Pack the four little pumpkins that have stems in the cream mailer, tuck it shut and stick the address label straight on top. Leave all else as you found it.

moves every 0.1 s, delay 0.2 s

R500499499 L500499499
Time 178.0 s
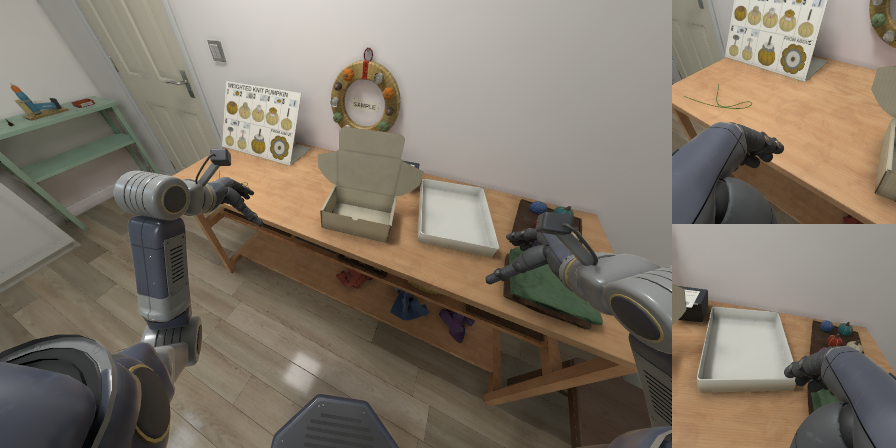C546 R586592312477589539568486572096t515488623i521606624m504606625r487607622l472604602e617607233 L451595354548584525544502410096t515512623i521394624m504394625r487393622l472396602e423622282

hold
Li501500500r500511501l500502501
R499500499 L499500499i502500500m501500500r500542494l502524507
Li502500500m502500500r502563467l506554496
Lr503551448l507561468
Lr502523457l505538455
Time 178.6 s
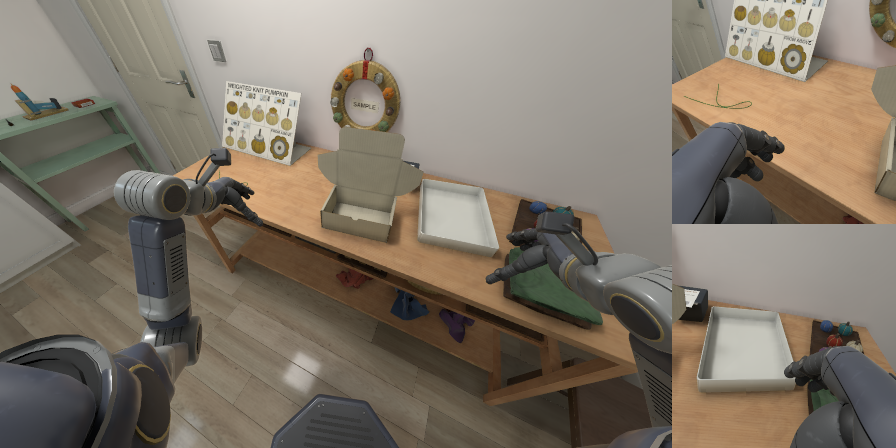C546 R585592312477589539568486572096t515488623i521606624m504606625r487607622l472604602e617607233 L451595354548584525544502410096t515512623i522395624m505394625r487423620l473411608e423622283

Ll501511465
Ll500500486
Lr500500498l500498495
Lr500500498l500499497
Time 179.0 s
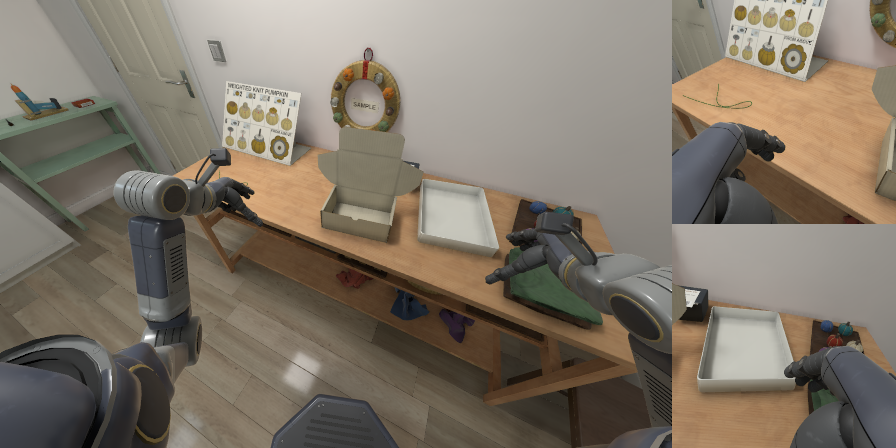C546 R585592312477589539568486572096t515488623i521606624m504606625r487607622l472604602e617607233 L451595354548584525544502410096t515512623i523394624m506394625r490461571l478462564e423622282

Ri501500500r500489501l500498501 Lr500500498
Ri502500500m501500500r500458494l502476507 Lr500500498l501500499
Ri502500500m502500500r502437467l506446496 Ll501500499
Rm502500500r503450448l507439468 Lr500500498
Rr502477457l505462455 Lr500499499
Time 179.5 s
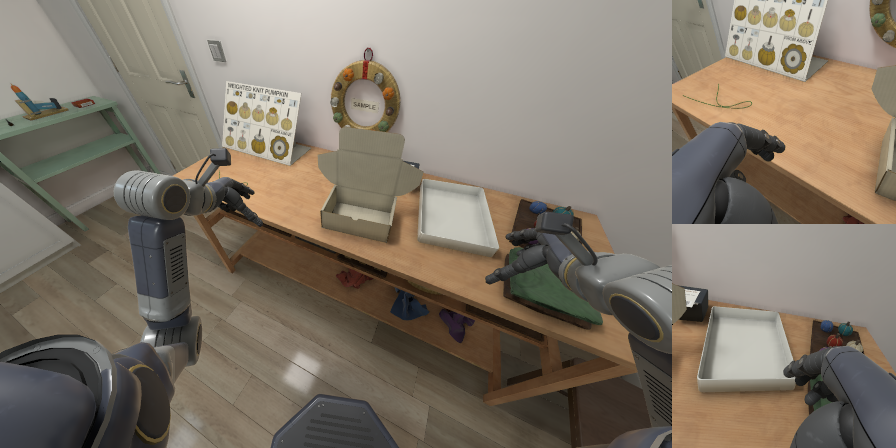C546 R585592312477589539568486572096t515488623i523605624m504606625r487577620l473589608e617607233 L451595354549584525544502410096t515512623i523394624m506394625r490461568l479461560e423622282

Rl501489465 Lr500499499
Rl500500486
Rr500500498l500502495
Rr500500498l500501497 B504498501
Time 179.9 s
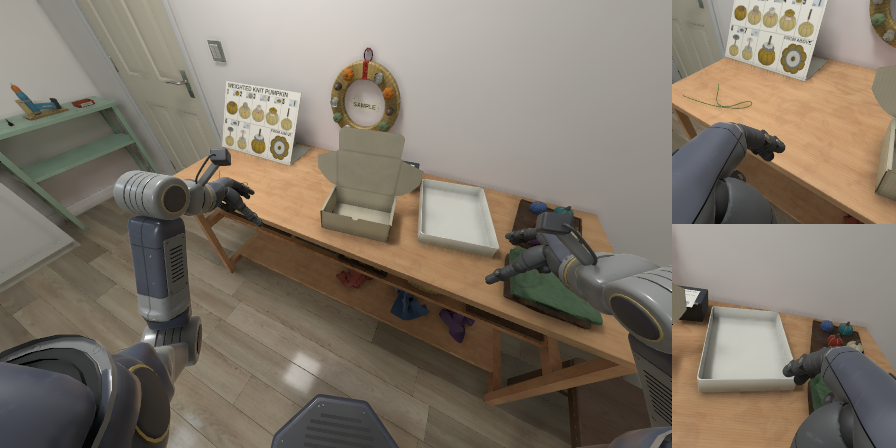C546 R585592312477589539568486572096t515488623i523606624m506606625r490539571l478538564e617607233 L451595354549584525544502410096t515512623i523394624m506394625r490460567l479461560e423622282

Rr500500498 B513492504
Rr500500498 B525483508
Rl501500499 B537476511
Rr500500499 B545472513
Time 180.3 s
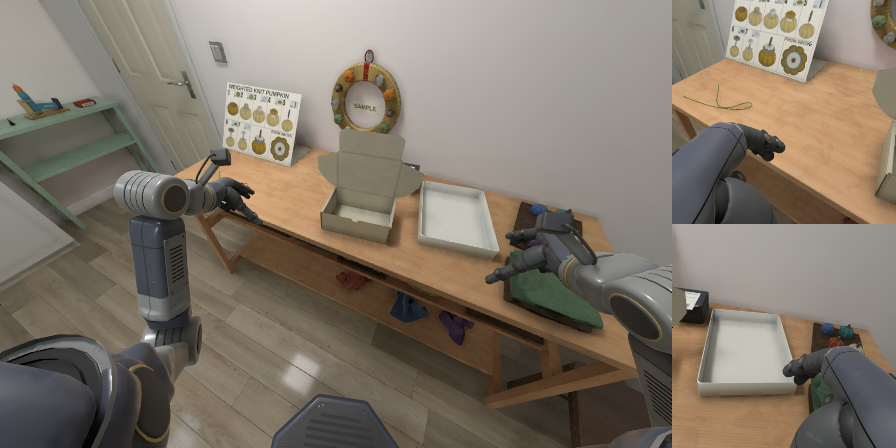C546 R586592312477589539568486572096t515488623i523606624m506606625r490539568l478539561e618607233 L451595355549583526544502410096t515512623i523394624m506394625r490460566l479461560e424622283

Rr500501499 B549469514
B549469514
Rr500501499 B545472513
B538476511
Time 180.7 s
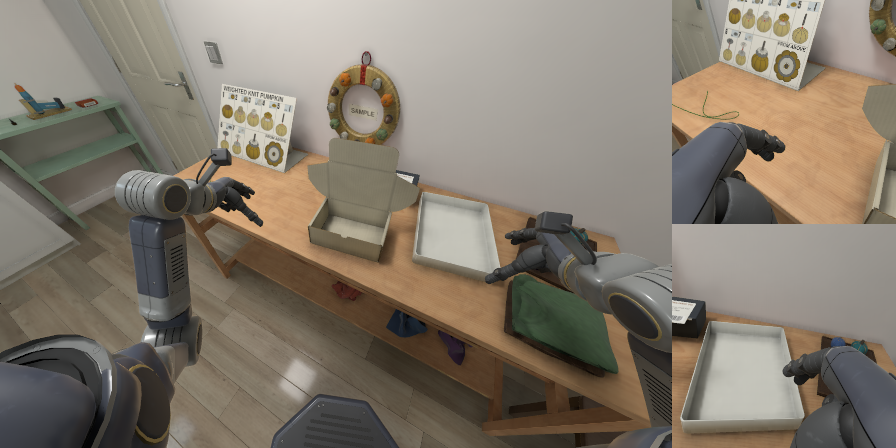C546 R585593312477589539568487572096t515488623i523606624m506606625r490540567l479539560e615607230 L451596354548584525544502410096t515512623i523394624m506394625r490460566l479461560e421622280

B528482508
B515490505
hold
hold
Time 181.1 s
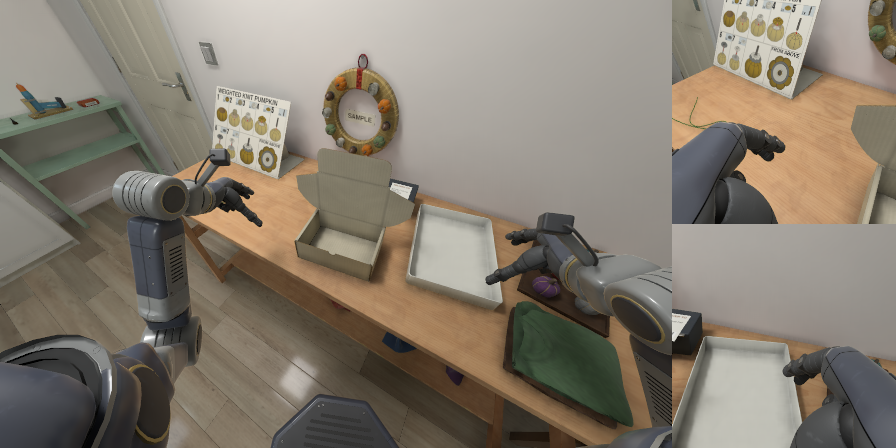C546 R585593311476589538568487572096t515488623i523606624m506606625r490540566l479539560e615607231 L451596353548584525544502410096t515512623i523394624m506394625r490460566l479461560e421622280

hold
hold
hold
hold
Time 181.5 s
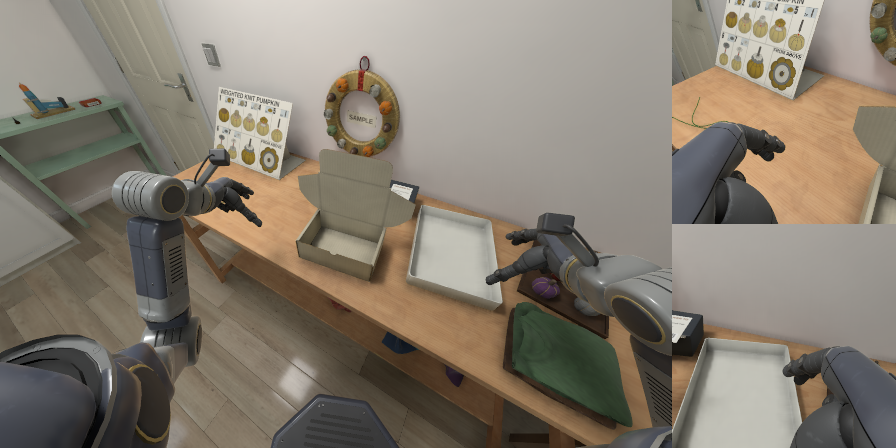C546 R586592312477589539568486572096t515488623i523606624m506606625r490540566l479539560e618607234 L451595354549584525544502410096t515512623i523394624m506394625r490460566l479461560e424622283

hold
hold
L499499498
hold
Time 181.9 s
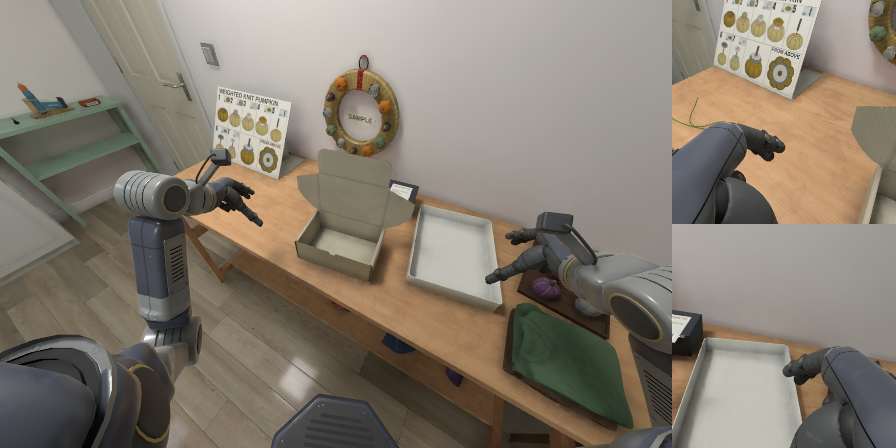C546 R585593312477589539568487572096t515488623i523606624m506606625r490540566l479539560e617607233 L451595354548584525544502410096t515512623i523394624m506394625r490460566l479461560e423622282

R503501500500499500500t500507501i500489501m500493500 L498501500501502499500t500493501i500511501m500507500
R511504501501497500500t500512501i500485501m500488500 L492503501502506497500t500488501i500515501m500512500
R521509502502494500500t500512501i501487500m500488500 L487506502503510495500t500488501i501513500m500512500
R532514503503491500500t500511500i501496500m500488500 L484507503503513493500t500488500i501511500m500512500
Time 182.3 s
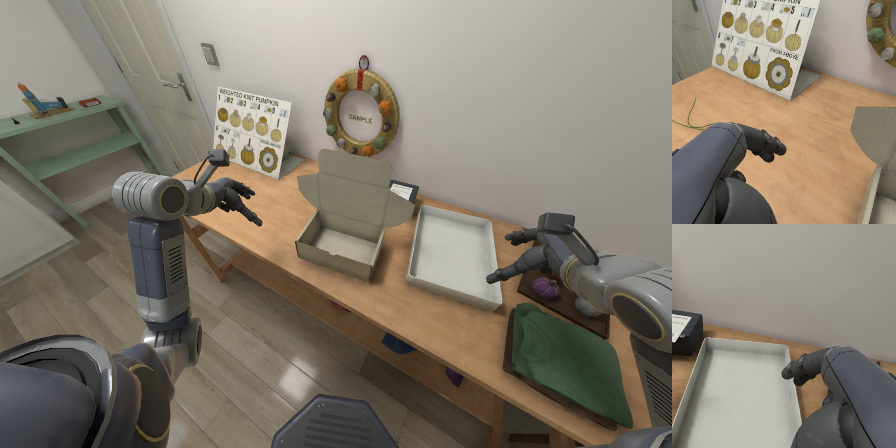C546 R586593312476589538567486573094t515492624i523598626m506602625r490540566l479539560e617607233 L450596354550583525541502409093t515508624i523402626m506398625r490460566l479461560e423622282

R541518504503489500500t500505500i500497500m500495500 L482508503504515492500t500488500i500512500m500512500
R547520506503488500500t500504500m500496500 L482508503505515491500t500487500i500512500m500512500
R550520507504488500500t500505500i500495500r500500499e484513493 L482508504505515491500t500488500i500512500m500512500
R551519506504487500500t500502500i500499500m500498500e492507501 L482508504504515492500t500489500i500505500m500512500
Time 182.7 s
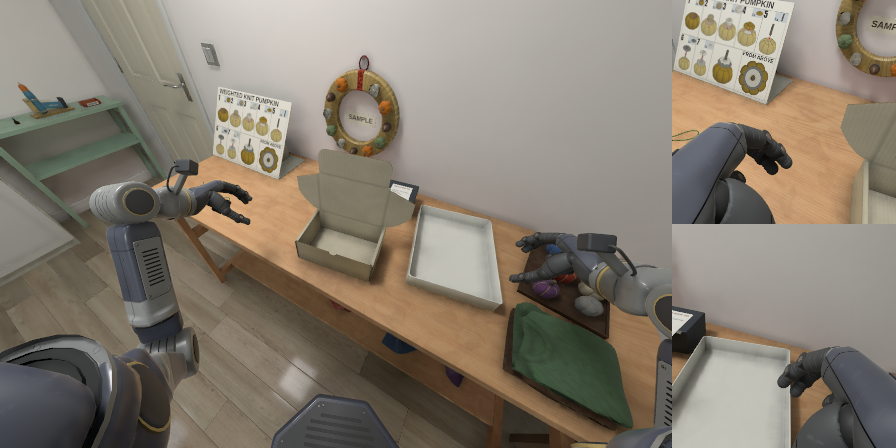C546 R601600314470588538556484581071t515504624i524589625m506590625r490540566l479539560e608617222 L444599356563576517522503403061t515492624i524418625m506414625r490460566l479461560e423625277

R551519505504487499500e503498503 L482508504504514492500t500492500i500505500m500505500
R551520505504488499500 L482508504504514492500t500498500m500505500
R550522505503488499500 L483507504505515492500t500498500
R549524504503487499500 L483508504505515492500t500496499i500502499m500504499r500500499
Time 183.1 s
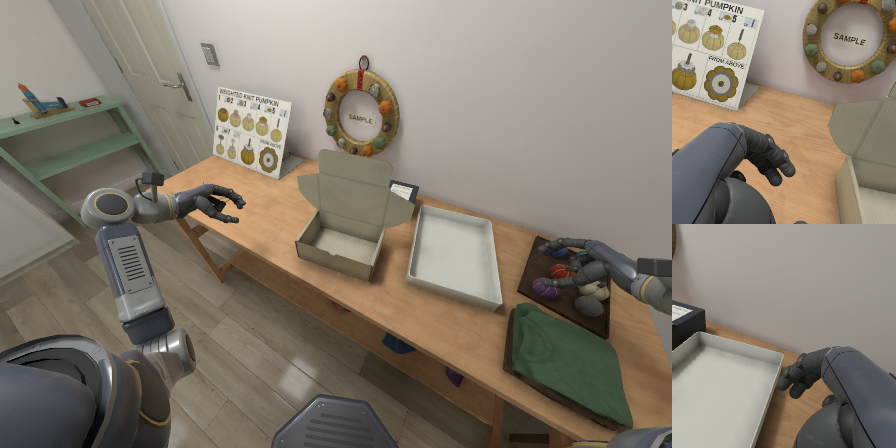C546 R623608317463585536540479589066t515507624i524587625m506588625r490540566l479539560e605619220 L437603357575566506501508400039t515480624i524427625m506426625r490460566l479461560e421624276

R546526502504487500500 L483509504504515493500t500498500i500501500m500501500
R542527501504488500500 L483508504504515493500i500499500
R534524500503490499500 L484507504504514492500
R525518500502493499500 L486507503504512493500
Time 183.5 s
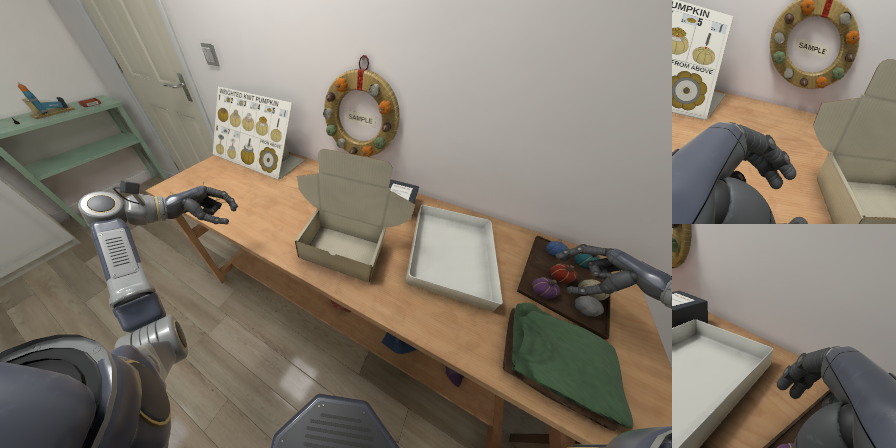C546 R644619319455583533522474594066t515506624i524588625m506588625r490540566l479539560e612613226 L430606359582557492479516403034t515478624i524429625m506429625r490460566l479461560e416620280

R515511499501496499500 L489505502503508495500
R506504499500498499500
L498500499500501500500i500501500
hold
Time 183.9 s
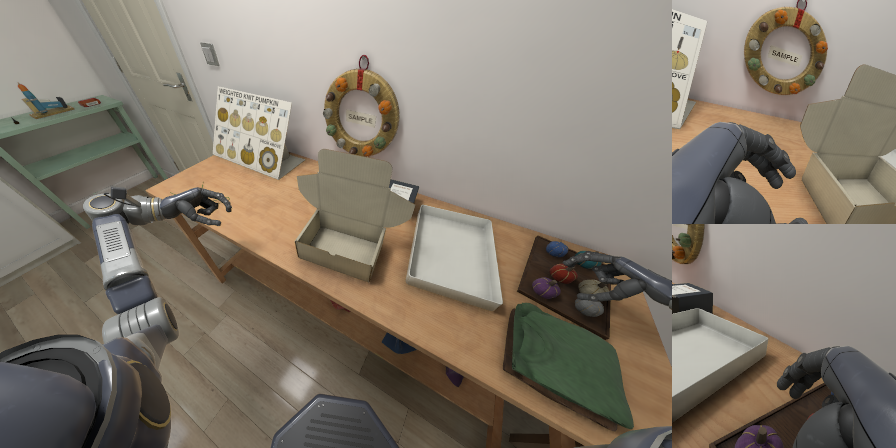C546 R653626319453583530512472595066t515506624i524588625m506588625r490540566l479539560e617607232 L425608360585550481467523409035t515478624i524428625m506428625r490460566l479461560e412613285

L500500499
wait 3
R500499498
hold
hold
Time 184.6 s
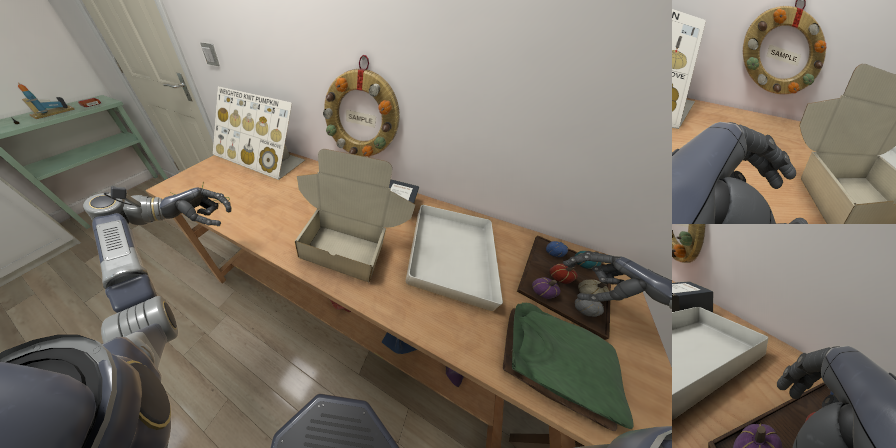C546 R653626319453583530512472595066t515506624i524588625m506588625r490540566l479539560e617607233 L425608360584550481466522409035t515478624i524429625m506428625r490460566l479461560e412612286

hold
R498507501
R497515502e498503500
R495521503
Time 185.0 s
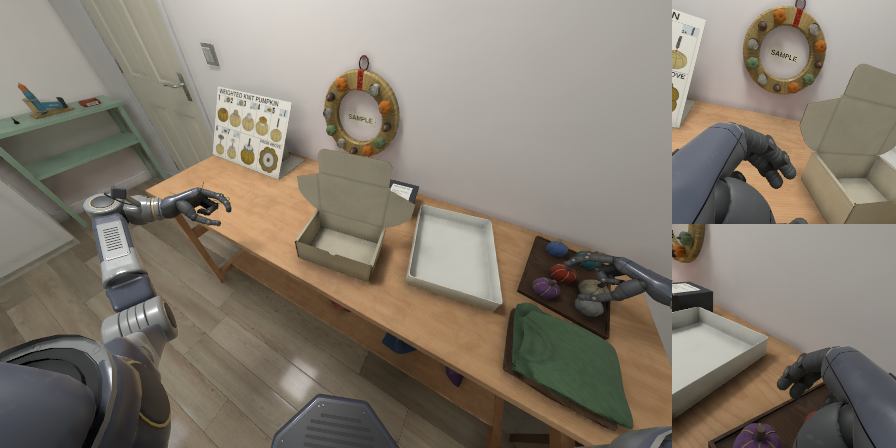C546 R653626319453583530512472595066t515506624i524588625m506588625r490540566l479539560e617607233 L425608360584550481466522409035t515478624i524429625m506428625r490460566l479461560e412612286

R495522503
R493522504
R493521504
R494518503
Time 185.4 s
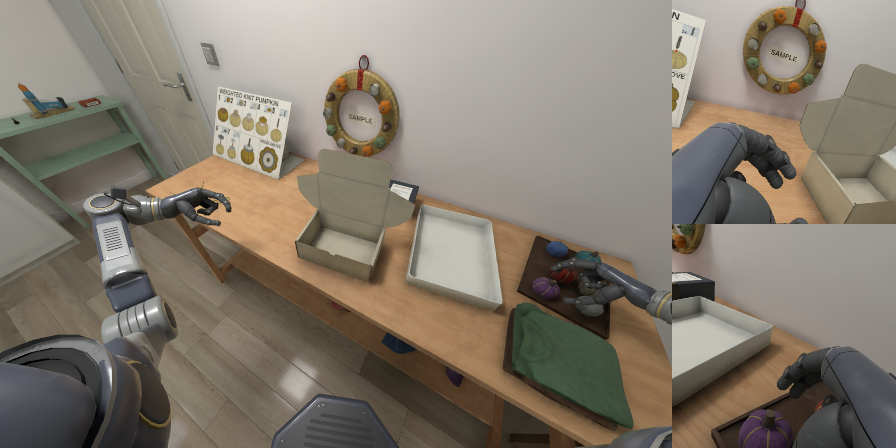C546 R651635320453583530512472595066t515506624i524588625m506588625r490540566l479539560e615609233 L425608360584550481466522409035t515478624i524429625m506428625r490460566l479461560e412612286

R495514502
R497508501
R498502500
Rt499499500
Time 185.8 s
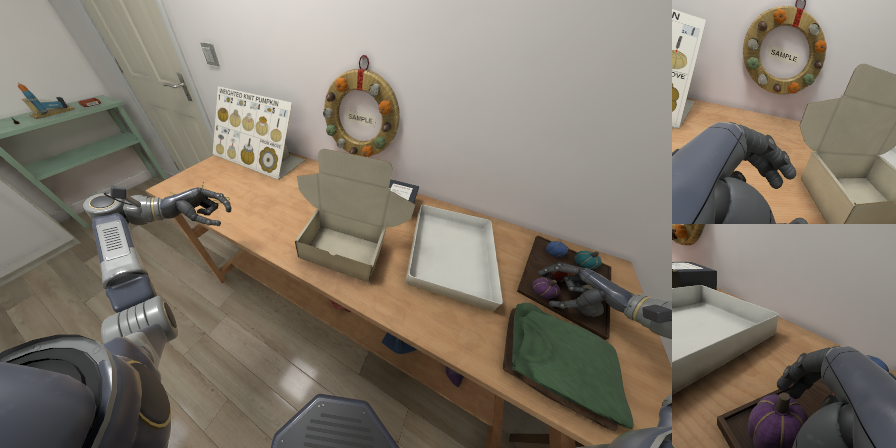C546 R649642322453583530512472595066t516507624i524588625m506588625r490540566l479539560e613612234 L425608360584550481466522409035t515478624i524429625m506428625r490460566l479461560e412612286

hold
Rt499504500i500496500m500496500
Rt499512500i500488500m500488500
Rt499512500i500488500m500488500
Rt499511500i500488500m500488500
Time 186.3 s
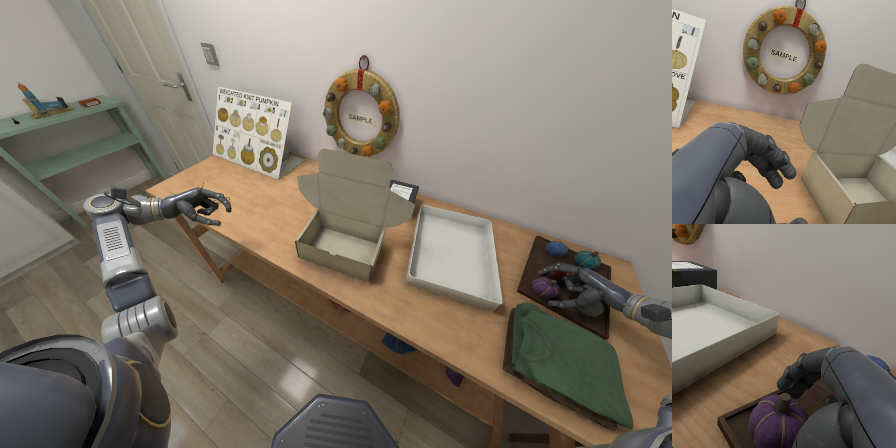C546 R649642322453583530512472595065t516507624i524587625m506587625r490540566l479539560e613612235 L425608360584550481466522409035t515478624i524429625m506428625r490460566l479461560e412612286

Rt500499500i500499500m500499500
Rt500507499i500496499m500496499r500500499l500500499
Rt501516497i499492498m500492497r500500497l500500497
Rt501521496i499489498m500489497
